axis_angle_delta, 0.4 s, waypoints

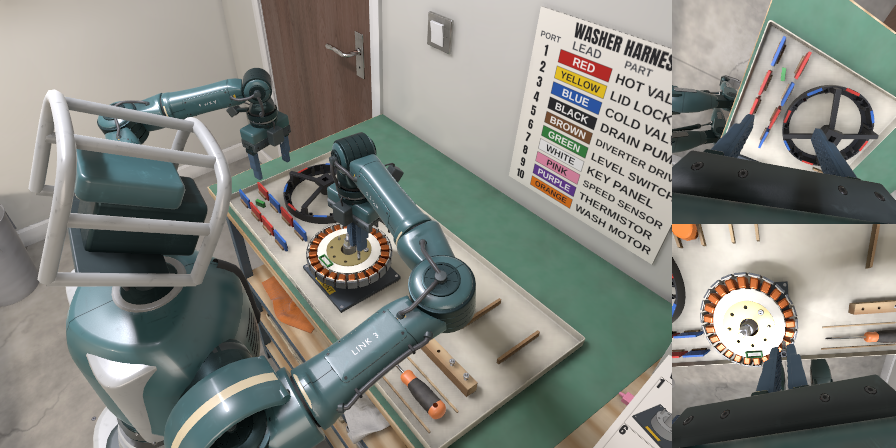R 410 53 168, -1 1 -100, 16 -99 -1, 10. L 404 409 154, -1 -1 -100, 97 25 -1, 80. Base. Camera 19 -561 878, 36 65 -67, 83 -55 -7

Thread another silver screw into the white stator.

right position: -0.8 7.3 -0.1; rotation: 0.00 -0.01 1.00 44.1; gripper: 0.0
base: 0.0 0.0 0.0
